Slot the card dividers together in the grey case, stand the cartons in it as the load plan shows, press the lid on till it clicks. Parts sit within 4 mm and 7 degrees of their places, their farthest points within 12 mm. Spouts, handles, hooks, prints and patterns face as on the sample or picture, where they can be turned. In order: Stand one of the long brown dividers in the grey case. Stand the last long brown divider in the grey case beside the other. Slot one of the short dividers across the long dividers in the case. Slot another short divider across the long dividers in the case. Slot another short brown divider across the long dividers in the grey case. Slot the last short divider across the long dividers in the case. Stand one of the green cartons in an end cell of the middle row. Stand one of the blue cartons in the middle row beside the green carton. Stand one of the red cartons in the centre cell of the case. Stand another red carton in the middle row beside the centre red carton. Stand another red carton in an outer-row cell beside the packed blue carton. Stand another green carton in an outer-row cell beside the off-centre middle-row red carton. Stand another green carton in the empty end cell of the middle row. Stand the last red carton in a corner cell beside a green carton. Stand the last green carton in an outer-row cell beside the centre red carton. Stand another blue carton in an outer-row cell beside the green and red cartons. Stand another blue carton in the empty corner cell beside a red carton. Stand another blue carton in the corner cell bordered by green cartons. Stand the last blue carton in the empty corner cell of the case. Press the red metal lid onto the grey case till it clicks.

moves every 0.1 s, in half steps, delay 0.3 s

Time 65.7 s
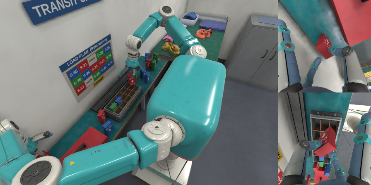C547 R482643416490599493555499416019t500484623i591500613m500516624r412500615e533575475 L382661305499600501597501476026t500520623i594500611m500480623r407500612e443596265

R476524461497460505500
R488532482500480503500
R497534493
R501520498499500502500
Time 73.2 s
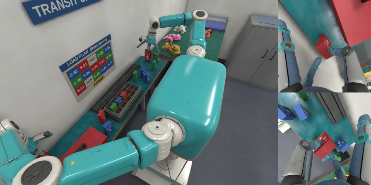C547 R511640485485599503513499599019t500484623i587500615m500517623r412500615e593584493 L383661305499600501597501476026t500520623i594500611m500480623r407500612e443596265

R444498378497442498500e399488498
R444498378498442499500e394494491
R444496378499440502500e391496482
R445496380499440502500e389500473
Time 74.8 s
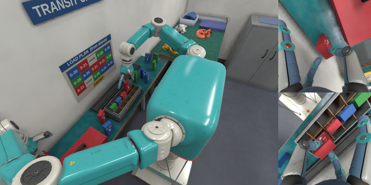C547 R479651413491598485411500546019t500484623i586500616m500516623r413500616e528589478 L382661305499600501597501476026t500520623i594500611m500480623r407500612e443596265

R503500500500500497500 L503502500500498500500t500504500m500497500
R502504501 L503508500500496500500
R500516500500500497500 L503514500t500503500
R500530500 L502518501
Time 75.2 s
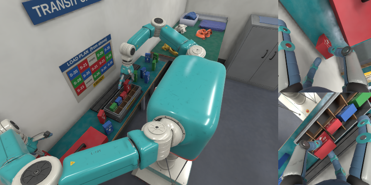C547 R479652413492598484411500546019t500484623i586500616m500516623r413500616e528590478 L383661305499600501597501476028t500521623i594500611m500479623r407500612e443596265

R503546500 L502520501
R501556498 L501516498
R501550498e491522496 L501508498
R501536498
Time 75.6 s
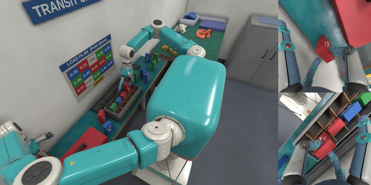C547 R479658414493599484411502546019t500484623i586500616m500516623r413500616e527594478 L383665305499600501597501477033t500524623i594500611m500477623r407500612e442598265

R503516500
hold
hold
R501498498
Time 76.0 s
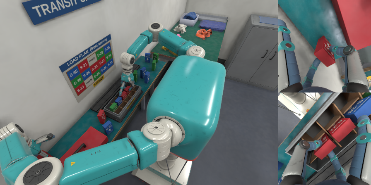C547 R479667413493598484411502546019t500484623i586500616m500516623r413500616e526597478 L383667305499600501597501477033t500524623i594500611m500477623r407500612e442599265

Rm500496499 Lt500496500i503500498m500505500
Rt500501500m500499500
Rt500499500m500501500 Lt500496500m500505500
Rt500497500m500502500 Lt500496500m500506500
R500496500t500497500m500502500 Lt500496500m500506500
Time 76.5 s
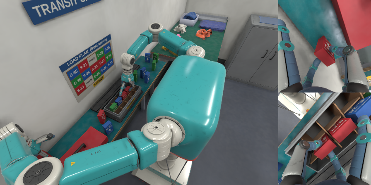C547 R479667413493598484411502546020t500484623i586500616m500517624r413500616e526597478 L383667305499600501597501477027t500521623i595500610m500480623r407500612e442599265

R501486498 Lt500495500m500506499
R503470500i504500498r496500497 L503494500t500498499i499500501m500505498r497500497
R505440503500502500500i506500496m500501499r494500495 L501484498t500497498i496500504m500506497r499500499e500486503
R509418511501506498500i507500495m500500499r493500494 L500466500i495500504r501500500e500482503
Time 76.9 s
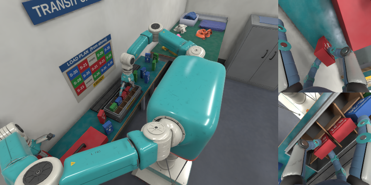C547 R478666413493598484411502546025t500480624i586500616m500519624r413500616e526597478 L383667305499600501597501477020t500518624i596500608m500484624r407500612e442599265

R528430540501520496500i505500496r494500495 L503426502t500494498m500507497e508472496
R548458571502536494500i504500497 L510394507i497500503e510460497
R565480595503548492500 L529388532i496500503r498500499
R572492607502554490500r498500499 L549406559498502499500
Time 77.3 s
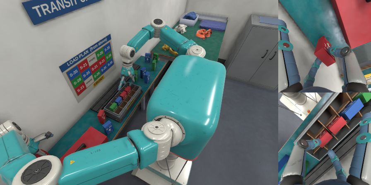C547 R482652420494599485417503556026t500480624i594500610m500519623r406500610e531589480 L383656305499600501597501478019t500518623i591500613m500485624r411500615e443595265

R572498609502556490500i501500499 L567444582497504498500
R572498609504556491500 L580476598500504497500
R571498608504556491500 L587494603500504497500
R571498608506554492500e611492512 L587496603500504497500i498500501r501500501e488484541
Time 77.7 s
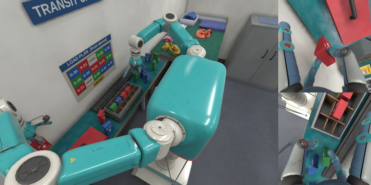C547 R497650443495599490446506584026t500480624i596500609m500519623r403500608e554586491 L394640320500600500597500475019t500517623i588500615m500484624r409500613e444587266

R572498609505554493500e608492503 L586498604500504497500e486484554
R572496609505556493500 L586498604500504497500e485488563
R572498609506556495500 L586498604500506497500
R569502607506554495500 L587498603500506497500
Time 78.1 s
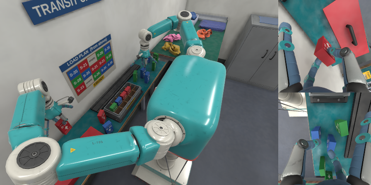C547 R511650465497600494481505598026t500480624i595500609m500519623r404500609e579585495 L411639340502600499596498473019t500517623i586500616m500484624r409500613e442584275

R563524598505550496500 L587498603500504497500
R553544581507542497500 L586498604500504497500e498492594
R533548550504524498500 L584496603500504497500e504492598
R515538520501510498500 L584496600500504497500e510496600
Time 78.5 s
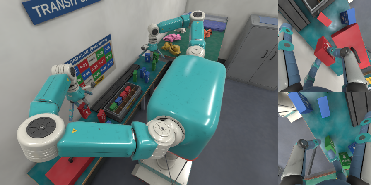C547 R527654490500600499526501597026t500480624i595500610m500519623r404500609e597586493 L432640366504600498595496469019t500517623i586500616m500484624r410500614e439583292

R502520504 L577498593500504497500e517498595
L567502582500504497500e521500585
L551522560
L534542539501502498500
